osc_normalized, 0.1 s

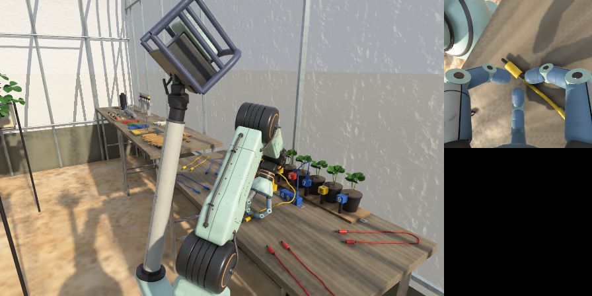R 280 223 17, -56 -14 -82, 79 20 -58, 22, tips 0 -19 133, 17 9 133, -16 10 132. Base. Camera -275 -479 561, 50 81 -30, 85 -52 -1

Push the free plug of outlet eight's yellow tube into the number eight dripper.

[-0.008, -0.004, -0.010, 0.000, 0.000, 0.015, 0.68, 0.000, 0.000, 0.000, 0.000, 0.000, 0.000, 0.000, 0.000, 0.000, 0.000, 0.000, 0.000]
